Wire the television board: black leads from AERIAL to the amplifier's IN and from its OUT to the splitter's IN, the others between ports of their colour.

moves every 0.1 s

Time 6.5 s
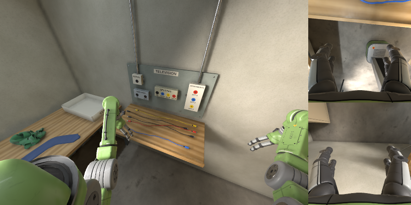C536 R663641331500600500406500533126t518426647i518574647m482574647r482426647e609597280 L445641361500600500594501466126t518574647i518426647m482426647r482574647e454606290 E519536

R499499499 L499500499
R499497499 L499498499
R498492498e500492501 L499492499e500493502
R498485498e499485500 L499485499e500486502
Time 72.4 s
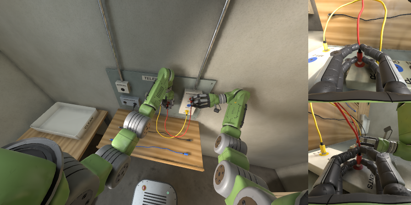C548 R565625366409538515461408493000t518495646i518505646m482509646r482485645e583616293 L526642374513599496403513521000t518507647i518492647m482489646r482513646e483599312 E509548

L499500505
L500500506
L500500508
L500500510
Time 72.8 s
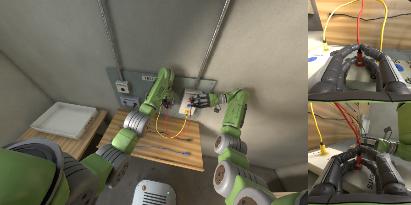C548 R565625366409538515461408493000t518495646i518505646m482509646r482485645e584616293 L526642375513599496403513521000t518507647i518492647m482490646r482513646e484598312 E509548

L500500512
L500500510
L500500510
L500500511
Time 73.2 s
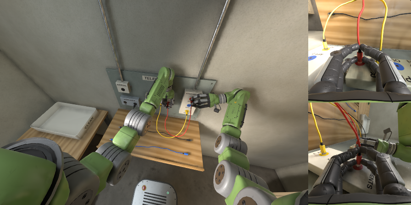C547 R565625367409538515461408493000t518495646i518505646m482508646r482485645e584616293 L527642376513599495403513521000t518507647i518492647m482490646r482513646e484597314 E509548

hold
hold
L500500508
R500500505 L499500506t500464474i500549458m500546463r500454465
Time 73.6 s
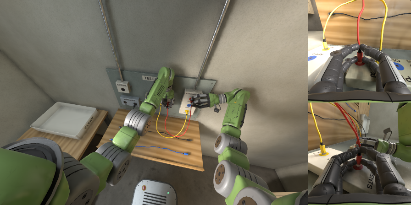C547 R565625367409538515461408493000t518496646i518505646m482509646r482485645e584616293 L527642376513599495403513521000t518507647i518492647m482490646r482513646e484597314 E509548

R501500507 L499500502t500474483i500538472m500536476r500463477
R502499509 L499499499t500495494i500512491m500513493r500486493
R502499510 L499500499t500511499i500491498m500493500r500505500
R502499510 L499500499t500513500i500487499m500490500r500507500
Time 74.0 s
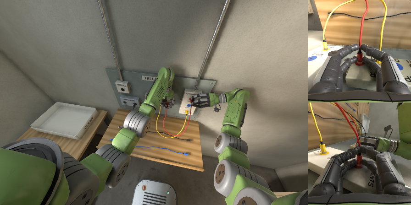C548 R566625368409538516461408495000t518496646i518505646m482509646r482486645e584615293 L526642375513599496403513521006t518512645i518490645m482487646r482515646e484598312 E509548

R502499511m500454462 Lt500514502i500485501m500490501r500507501
Lt500506501i500492501m500494501
Lt500501500i500498500m500499500r500502500
Li500501500
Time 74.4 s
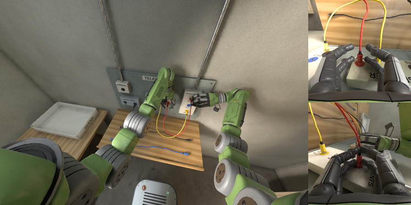C547 R566625369409538517461408496000t518496646i518505646m482509646r482486645e584615295 L526641375513599496403513521026t518521646i518479646m482479647r482521647e484599313 E509548

Lt500499500r500499500
Lt500499500
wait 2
L500503506
L500504507
L500505508
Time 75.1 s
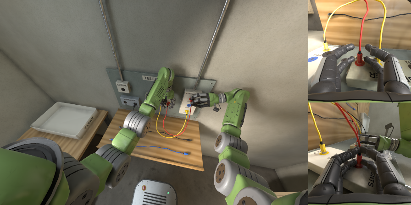C547 R566625369409538517461408496000t518496646i518505646m482509646r482486645e584615295 L526642376513599496403513521024t518520646i518480646m482480646r482520647e484598313 E509548

L500505508
L500504507
hold
hold
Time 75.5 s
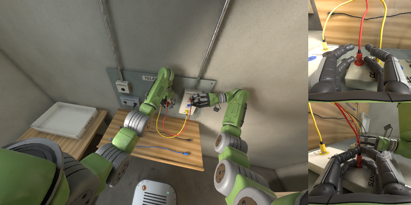C547 R566625369409538517461408496000t518496646i518505646m482509646r482486645e584615295 L526642376513599496403513521024t518520646i518480646m482480646r482520647e484598314 E509548

R501499508 L499499504501500499500
R501499505t500534475m500455463r500542469 L498494502504500499500
R500499502t500524484i500466474m500464476r500534480 L496487497508499498500
R499499500t500503496i500491493m500489493r500513495 L493483491511498498500
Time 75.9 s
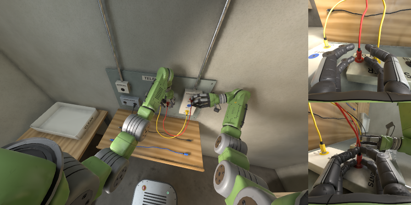C548 R566625367409538517461408495000t518495646i518505646m482510646r482486645e584616292 L525638374515599505403514521024t518520646i518480646m482480646r482520647e482601308 E509548

R498499500t500487500i500512500m500508500r500496501 L486485486510498498500
R498499500t501484501i500516501m500511501r500494502 L477491483507499499500
Rt501484502i500517502m500512501r500494502 L462497482503498501500
R498499501501498500500t500494501i500510501m500507501r500494501 L449501483501495502500
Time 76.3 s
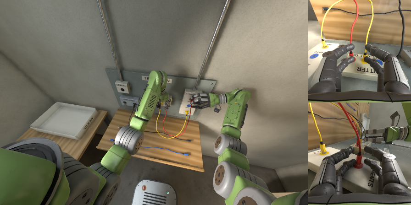C548 R565625366409538516461408495026t519479647i518520647m482520647r482482647e583616291 L514635367515598515403512520024t518520646i518480646m482480646r482520647e475607297 E509548

Ri500502500m500502500r500494501 L438503484500489502500
R499499501t500502500m500499500 L432503485499484502500
R500499500501499500500i500498500 L430503491499479502500
R503499498501500500500 L431504498498476503500
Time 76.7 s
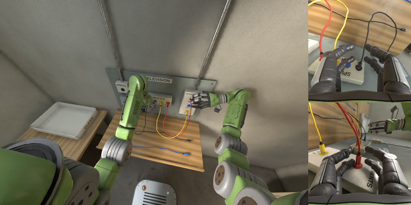C548 R566625366409538516461408494025t519480647i518521647m482520647r482479647e584616291 L487636363510598518401511496024t518520646i518480646m482480646r482520647e464611287 E509548

R510496494503504499500r500497500 L433505506498475503500
R515493488504509499500 L434507511497474503500e483498505
R515493482505510500500r500500499 L434514512497474502500e483500509
R511497478504509500500r500503499 L433523509496475502500
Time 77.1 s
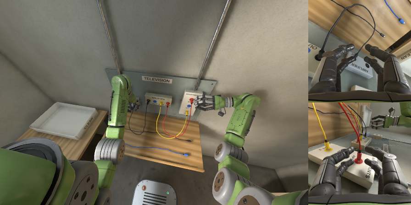C548 R571623361412537529459409494024t519480647i518520647m482520647r482477647e583621283 L459640366501599516408507460024t518520646i518480646m482480646r482520647e456611286 E509548

R508508478503506498500 L432535507495475501500
R507519479501504495500 L432542507495475500500
R509534479499504489500 L437548505495475499500
R512544478497504483500 L444551503496474498500
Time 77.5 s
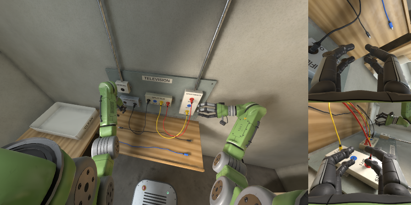C548 R576633353419547536449414497024t519480647i518520647m482520647r482479646e581628274 L433658369498600508428504431024t518520646i518480646m482480646r482520647e448618291 E509548

R514550479496504478500 L459551499496475497500
R515553481495505475500 L473551495496475497500
R515554486493506473500 L486549492496475498500
R514554491492507473500 L494548491497475498500
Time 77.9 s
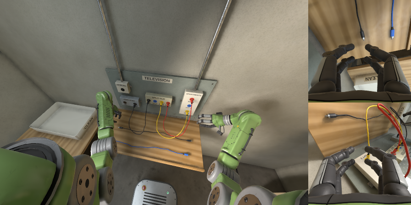C548 R582656346444574536423437508024t519480647i518520647m482520647r482479646e575635267 L424678367500600501457501410024t518520646i518480646m482480646r482520647e443626293 E509548

R510554493490513475500 L497541492498478498500
R506553493488521476500 L498531494498482499500
R502551490485529477500 L499518496499488499500
R498547488482533479500 L500509496500493500500
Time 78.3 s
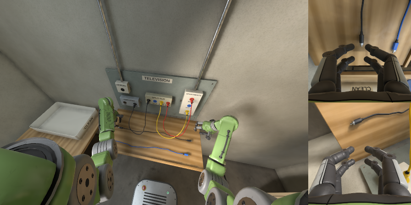C548 R586679343482593531415469544024t519480647i518520647m482520647r482479646e564642259 L423690365502600499479499402024t518520646i518480646m482480646r482520647e443630292 E509548

R496539486481536484500
R496529485482536489500 L500500498500500500500
R497517484486535496500
R498508484490535501500
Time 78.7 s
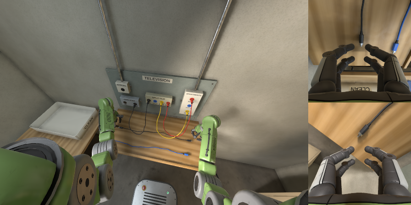C548 R585689336504599510446493584024t519480647i518520647m482520647r482479646e559643258 L423690365502600499480499402024t518520646i518480646m482480646r482520647e443630292 E509548

R498501485494535504500
R497499486496534504500
R496499489497534504500
R494499493497533505500
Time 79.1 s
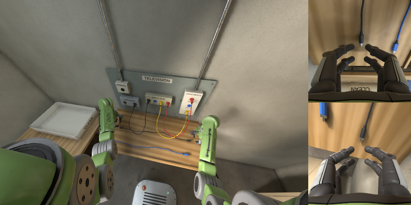C548 R583689331501600503493497600024t519480647i518520647m482520647r482479646e558643257 L423690365502600499480499402024t518520646i518480646m482480646r482520647e443630292 E509548

R492499497498528504500e501500504
R491500500498521503500e500501505 Le500496502
R492501501498513502500
R495499501499506501500
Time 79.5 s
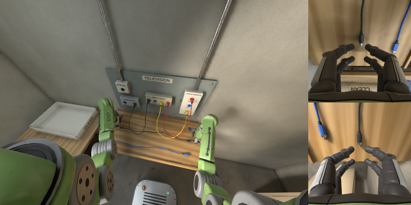C548 R580689331498600500519500598024t519480647i518520647m482520647r482479646e558642259 L423690365502600499479499402024t518520646i518480646m482480646r482520647e443629292 E509548

R498500499500502500500
L500499499
hold
hold
hold
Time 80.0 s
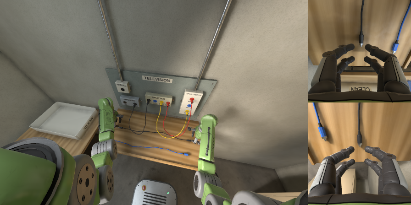C548 R580689331498600501520500598024t519480647i518520647m482520647r482479646e558642259 L423690365502600499480499402024t518520646i518480646m482480646r482520647e443629292 E509548

hold
L501499498
L501498496
R501499499 L500497495
L500497495
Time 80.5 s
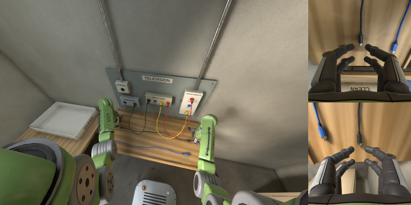C548 R580689331498600501520500598024t519480647i518520647m482520647r482479646e558642259 L423690364502600499479499402024t518520646i518480646m482480646r482520647e443630291 E509548

hold
R501500499
hold
hold
R500502499 L503499498
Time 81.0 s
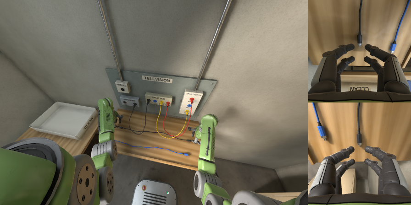C548 R580689332498600501520500598024t519480647i518520647m482520647r482479646e558642259 L423689364502600499480499402024t518520646i518480646m482480646r482520647e443630290 E509548

R499507499 L508500497500499500500
R497515499500499500500 L516503496
R494521500500498500500 L522508495500499500500
R485520501500498501500 L519516495500499500500
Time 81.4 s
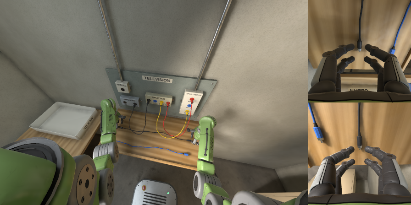C548 R579695332498600500519500598024t519480647i518520647m482520647r482479646e558643258 L429691363502600499481499402024t518520646i518480646m482480646r482520647e445631288 E509548

R477514504 L513521497
R476508504 L506523498
R480504503 L502520499501500500500
R488504501 L500514499
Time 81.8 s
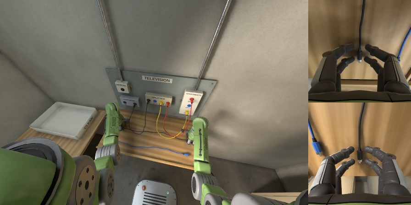C548 R570700333498600500518500598024t519480647i518520647m482520647r482479646e556644258 L432700362502600499481499402024t518520646i518480646m482480646r482520647e447634287 E509548

R495506500 L500507498
R500506499 L501502498
R501505499
hold
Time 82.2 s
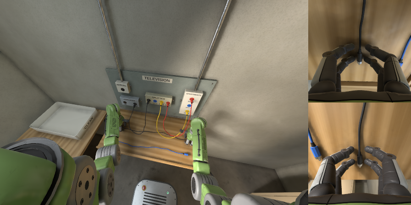C548 R569702334497600501518500598024t519480647i518520647m482520646r482479646e555644258 L432702363502600500481500402024t518520646i518480646m482480646r482519646e447634287 E509548

Lr500501500
Rr500501501
Rt500503500i500497500m500498501r500502501 Lt500498500i500502500m500502500r500498500
Rt500505500i500495500m500496501r500504501 Lt500496500i500504500m500504500r500496500
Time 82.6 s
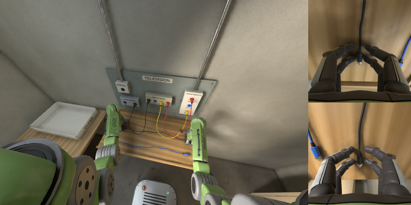C548 R569702334498600501518500598021t519482647i518519647m482519647r482480647e556644258 L432702363502600500481500402022t518519646i518481646m482481646r482519646e447634288 E509548

Rt500505500i500495500m500495500r500505500 Lt500496500
Rt500505500i500495500m500494500r500506500 Lt500496500i500504500m500504500
Rt500505500i500495500m500494500r500506500 Lt500496500i500504500m500504500r500496500
Rt500505500i500495500m500495500r500505500 Lt500496501i500504501m500504501r500496501
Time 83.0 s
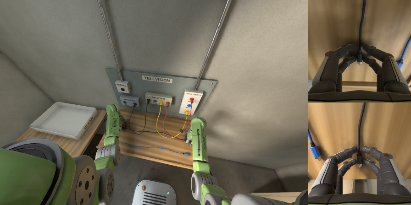C548 R569701334498600501518500598008t519488647i518513647m482514647r482484647e556644258 L432702363502600500481500402012t518514646i518485646m482485646r482515646e447634288 E509548

Rt500505500i500495500m500494500r500506500 Lt500496501i500504501
Rt500505500i500495500m500499500r500501500 Lt500495500i500505500m500504500r500496500
Rt500505500i500494500 Lt500494500i500506500m500506500r500499500
Rt500506499i500494499 Lt500494500i500506500m500501500
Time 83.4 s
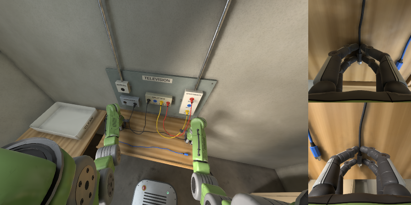C548 R569701335498600501518500598001t519492648i518509648m482514647r482485647e556644259 L432701363502600500481500402002t518508647i518490647m482486647r482515647e447634288 E509548

Rt500507499i500493499 Lt500494500i500506500
Rt500509496i500488495m500490496r500510496 Lt500492499i500507499
Rt500522487i500468481m500470484r500530484 L500503498t500495498i500505498m500504499r500497499
Rt500534476i500453463m500455468r500545469 Lt500482490i500525487m500524489r500477490
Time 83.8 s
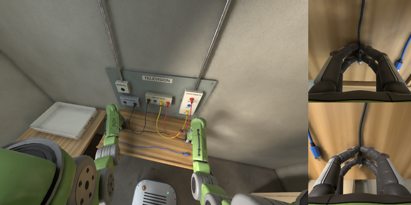C548 R569702335497600501518499598000t519493647i518509648m482512646r482488646e556644259 L432701363502600500481500402001t518507648i518490648m482487647r482514647e447634288 E509548

Rt500537472i500450456m500452462r500547463 Lt500469479i500542470m500541474r500460475
Ri500450457r500546464 Lt500461471i500551456m500549461r500451462
hold
R500501497 L500498497i500550457
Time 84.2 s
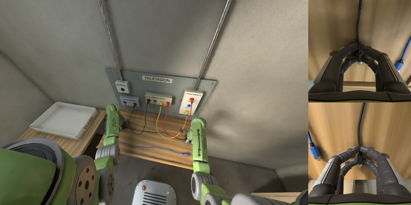C548 R569702334497600501518500598000t519494647i518509647m482512646r482489646e556644258 L432701363502600500481500402000t518505647i518491647m482489646r482512646e447634287 E509548

R500499497 L500493497r500453463
R500496498 L499480495
R501493498 L498470491
R501492498 L498467484
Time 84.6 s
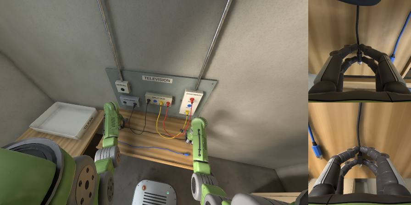C548 R569700333497600500518500598000t519494647i518508647m482512646r482489646e556644257 L432693360502600500481500402000t518505647i518491648m482489646r482512646e447633285 E509548

R503494498 L499471478
R508496498 L504476472
R514498497 L511481469
R521499496 L520486471t501463472
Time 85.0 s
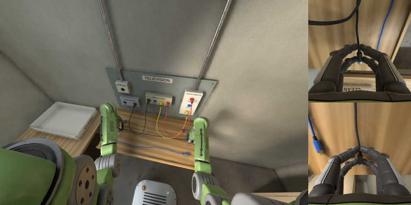C548 R573699333497600500518500598000t519494647i518508647m482512646r482489646e556643258 L434684349502600500481501402000t518505647i518491648m482489646r482512646e449633276 E509548

R527498495 L527489475
R528493495 L528492481
R524488495500500499500 L525496488
R515488496 L516498494
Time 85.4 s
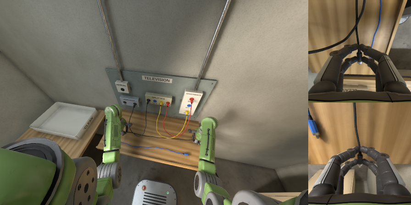C548 R583696331497600500518500598000t519494647i518508647m482512646r482489646e559643259 L444681343502600500481500402000t518505647i518491648m482489646r482512646e452634268 E509548

R507492498 L508500497
R502495499
hold
hold
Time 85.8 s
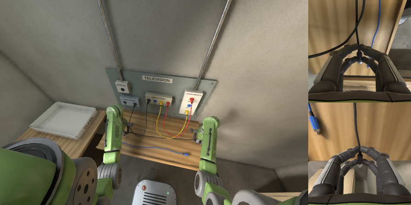C548 R584694331498600500518500598000t519494647i518508647m482512646r482489646e560642259 L446681342502600499481500402000t518505647i518491648m482489646r482512646e453634267 E509548

hold
R499500497 L500499498
R499500495 L500500497
R497500488 L499501494
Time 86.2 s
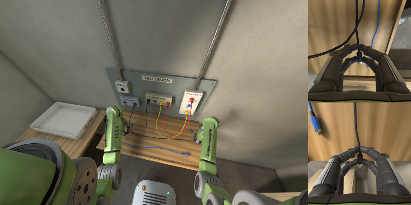C548 R584694330498600500518500598000t519494647i518508647m482512646r482489646e559643258 L446682342502600499481500402000t518505647i518491648m482489646r482512646e452634267 E509548

R496500480 L498502491
R494500470501499500500 L497502489
R493500463502498500500 L497501487500502500500
R492499460502494500500 L497500487500505500500
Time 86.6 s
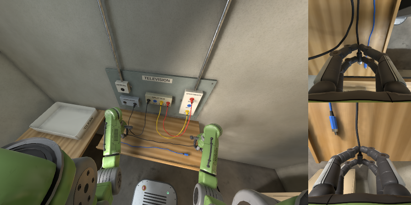C548 R581694317498600502516498599000t519494647i518508647m482512646r482489646e555645247 L445682337502600499480500402000t518505647i518491648m482489646r482512646e453635263 E509548

R491496461502490499500 L496499489500509500500
R487490466503485499500 L493498492500514500500
R480484474504482499500 L491496495500517500500
R467477486504481499500e493500476 L488496497500518500500
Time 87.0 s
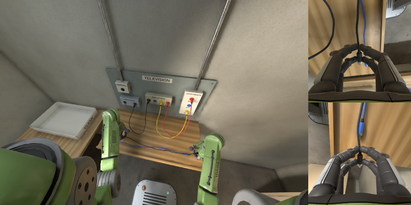C548 R574689306499600507494493600000t519494647i518508647m482512646r482489646e549645232 L442681335502600499460500408000t518505647i518490648m482489646r482512646e453634261 E509548

R455473496504480499500e499499483 L486495499500518500500
R445472504505480500500e505498490 L485496500500518500500
R439471509505480501500e508497499 L485495502500518500500
R437471510505480501500 L485495502501518501500
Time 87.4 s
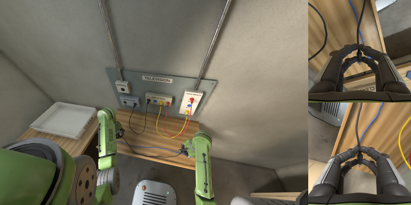C548 R552678308497599514466486593000t519494647i518508647m482512646r482489645e551644227 L436680336502600499438500422000t518504647i518490648m482489646r482512646e452632262 E509548

R435470511505480501500 L485495502501518501500
R435470511504480503500 L485494502500518499500
R436468512504480506500 L486493502500519498500
R437466512505479511500 L487493502500519496500
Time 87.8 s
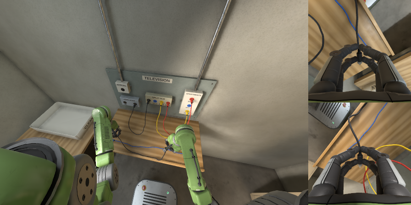C548 R525665313488598518442478578000t519494647i518508647m482512646r482489645e552642235 L430678337503600499419502441000t518504647i518490648m482489646r482512646e451629265 E509548

R437464513505479515500 L488494502500519494500
R437463514506479517500 L491493502500519492500
R438461517507479518500 L495491503501519491500
R440460524507479517500 L499489507501519491500
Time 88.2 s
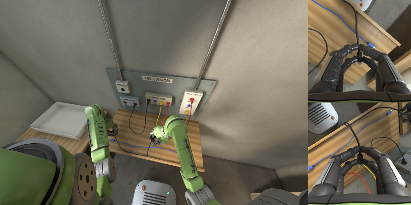C548 R499650319461590519428458555000t519494647i518508647m482512646r482489645e548639248 L427675338514599496407512465000t518504647i518490648m482489646r482512646e448626269 E509548

R442459532508480516500 L501486513502519491500
R443458541509480515500 L504484522502519491500
R444459548511480515500 L506483530503519491500
R445463552512482515500 L507483535503519490500
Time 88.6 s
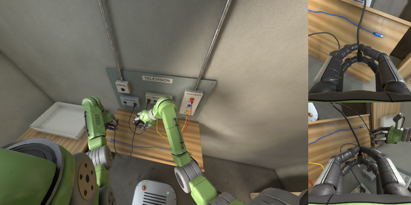C548 R475633337440578516427438527000t519494647i518508647m482512646r482489645e538633268 L429669348526596494404525492000t518504647i518490648m482489646r482512646e443619280 E509548

R445468553512486515500 L507483537504518490500
R445476552510490515500 L507483538505517490500
R447484551508494515500 L508484538505516491500
R452491551505497515500 L508485537504513492500
